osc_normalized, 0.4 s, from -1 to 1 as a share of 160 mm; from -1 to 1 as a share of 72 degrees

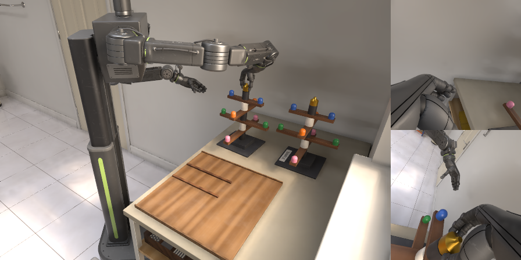R 563 12 304, 0 0 -100, -39 92 0, 27, tips 12 19 105, 20 59 106, 5 59 106, -8 33 55, -18 33 49. L 370 260 200, 61 -61 -51, -63 -76 16, 81, tips 13 10 103, 18 -89 104, 3 -90 105, -11 -90 102, -24 -88 86. Base. Camera 257 -1151 742, 5 87 -49, 100 -6 -1

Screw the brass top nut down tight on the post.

[0.004, 0.005, -0.003, -0.004, -0.001, -0.267, 0.80, 0.012, 0.115, -0.037, -0.009, -0.049, -0.018, 0.000, -0.040, -0.019, 0.000, 0.003, -0.012, 0.000, -0.001, -0.007, 0.002, 0.002, -0.001, 0.000, 0.000, 0.000, -1.00, 0.000, 0.000, 0.000, 0.000, 0.000, 0.000, 0.000, 0.000, 0.000, 0.000, 0.000, 0.000, 0.000, 0.000, 0.000, 0.000, 0.000, 0.000]
